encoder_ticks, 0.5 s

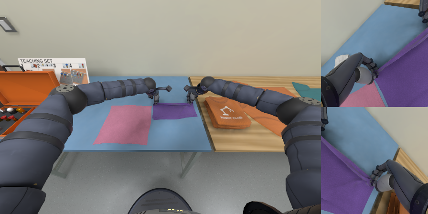R joints 83 43 -95 80 68 -53 39, 658 -237 24, -10 0 -100, 99 12 -10, 0, tips 16 42 123, 23 57 124, 6 56 124, -10 43 56, -22 42 51. L joints 88 11 -105 68 68 -55 59, 660 0 24, -10 0 -99, -98 16 10, 0, tips 16 -44 122, 23 -57 125, 6 -56 124, -10 -43 56, -22 -42 51. Torso joints 619. Base. Head -3 46. Camera 131 -4 532, 70 -4 -72, -5 -100 0
2993,2538,965,2962,2818,1446,2496,0,16,42,123,23,57,124,6,56,124,-10,43,56,-22,42,51,3052,2177,857,2822,2816,1417,2716,0,16,-44,122,23,-57,125,6,-56,124,-10,-43,56,-22,-42,51,619,0,0,2048,2015,2570

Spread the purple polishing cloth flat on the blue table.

2987,2516,968,2927,2805,1459,2495,27,15,27,124,23,67,125,6,67,125,-10,40,65,-22,40,57,3045,2163,858,2785,2805,1434,2697,27,15,-26,124,23,-67,125,6,-67,125,-10,-41,65,-21,-39,58,619,0,0,2048,2015,2570
